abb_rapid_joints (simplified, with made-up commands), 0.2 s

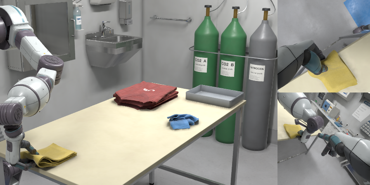R joints 95 88 -73 106 104 -49 -24, 642 -500 244, 7 4 -100, 82 57 8, 0, tips 81 108 103, 24 68 156, 8 54 93. L joints 95 -12 -88 54 65 -98 -24, 684 -206 41, 1 79 -61, 1 61 79, 7, tips 20 -37 154, 29 -65 155, 6 -64 155. Torso joints 472. Base. Camera 1885 -1125 764, -56 77 -29, 81 59 0
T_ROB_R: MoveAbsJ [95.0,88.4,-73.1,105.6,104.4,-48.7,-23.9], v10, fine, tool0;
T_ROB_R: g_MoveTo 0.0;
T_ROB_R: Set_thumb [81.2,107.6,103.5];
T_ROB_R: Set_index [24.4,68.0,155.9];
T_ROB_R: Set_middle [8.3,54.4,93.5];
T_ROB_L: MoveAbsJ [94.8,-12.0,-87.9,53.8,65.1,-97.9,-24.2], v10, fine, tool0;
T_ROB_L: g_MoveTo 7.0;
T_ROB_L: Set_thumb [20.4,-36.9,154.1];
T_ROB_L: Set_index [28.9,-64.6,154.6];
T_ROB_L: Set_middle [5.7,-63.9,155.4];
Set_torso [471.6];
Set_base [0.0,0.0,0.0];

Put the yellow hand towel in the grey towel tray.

T_ROB_R: Set_thumb [39.2,54.6,97.5];
T_ROB_R: Set_index [21.4,67.0,154.9];
T_ROB_R: Set_middle [8.3,54.4,93.4];
T_ROB_L: MoveAbsJ [95.5,-10.1,-86.3,57.3,65.7,-98.5,-22.8], v100, fine, tool0;
T_ROB_L: g_MoveTo 0.0;
T_ROB_L: Set_thumb [22.8,-59.5,147.6];
T_ROB_L: Set_index [28.7,-53.5,150.2];
T_ROB_L: Set_middle [6.4,-56.8,152.1];
Set_base [0.0,0.1,0.0];
